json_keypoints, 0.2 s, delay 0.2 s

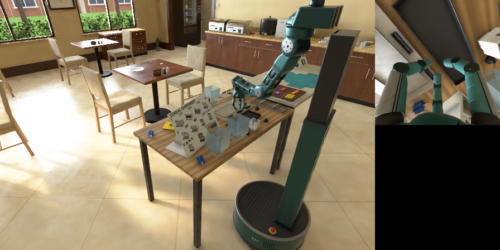R 449 -232 835, -18 3 -98, -34 94 9, 32, tips 0 -25 152, 21 12 153, -21 12 153. Base. Camera -229 1240 1613, 55 -66 -51, -78 -63 -2
{"arm": {"points": [470.2, -236.6, 953.5, 457.9, -256.8, 833.0, 440.2, -208.1, 837.8], "thumb": [0.0, -24.6, 152.4], "index": [20.9, 12.1, 152.6], "middle": [-20.9, 12.1, 152.6]}, "base": [0.0, 0.0, 0.000]}

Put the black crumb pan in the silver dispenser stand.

{"arm": {"points": [477.7, -227.7, 910.5, 467.7, -249.2, 790.0, 445.9, -201.8, 794.7], "thumb": [0.0, -24.7, 152.7], "index": [21.3, 12.1, 152.7], "middle": [-21.3, 12.1, 152.7]}}
